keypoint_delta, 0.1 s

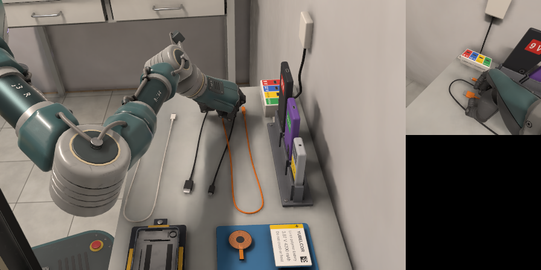R 9 584 813, -2 93 38, 100 0 5, 13, tips 17 27 106, 17 67 108, 6 43 75, -10 40 66, -21 39 59. Base. Camera 597, -4 63 78, 100 6 0

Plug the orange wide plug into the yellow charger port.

R500505500504499500495499500t500500500i500500500m500500500r500500500l500500500 B500500500
